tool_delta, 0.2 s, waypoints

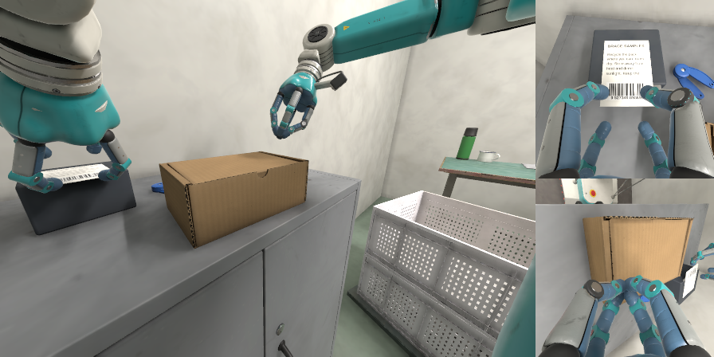R 29 18 387, -42 82 -39, -91 -38 17, 0, tips 0 -6 122, 8 0 123, 0 6 123, -8 0 124. L -250 49 228, -55 71 44, 6 -49 87, 52, tips 0 32 123, 32 0 123, 0 -33 123, -33 0 123. Base. Head -40 17. Camera 1052, 0 30 95, 100 0 0

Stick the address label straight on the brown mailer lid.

R500500500501500499500t500503498i495500497m500495497r506500497 L497502532500499501486t500493499i493500499m500506500r507500500 B500500500
